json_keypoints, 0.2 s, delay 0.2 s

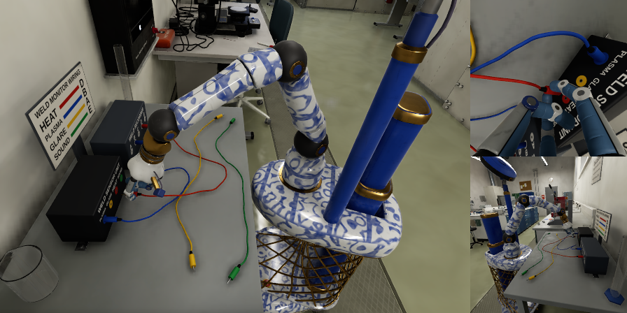R 510 362 63, 38 13 -92, 86 31 40, 20, tips 0 28 102, 13 3 148, -12 4 147. Base. Camera 131 776 650, 19 -74 -65, -95 -30 7
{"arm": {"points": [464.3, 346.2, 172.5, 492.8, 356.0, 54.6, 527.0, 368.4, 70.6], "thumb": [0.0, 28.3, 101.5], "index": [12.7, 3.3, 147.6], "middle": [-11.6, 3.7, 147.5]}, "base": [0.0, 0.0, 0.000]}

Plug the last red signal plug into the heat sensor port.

{"arm": {"points": [464.5, 347.4, 172.1, 499.9, 359.7, 57.4, 521.4, 367.4, 67.6], "thumb": [0.0, 28.2, 101.6], "index": [1.2, 1.2, 142.8], "middle": [-1.4, 1.2, 142.7]}, "base": [0.2, 0.1, 0.000]}
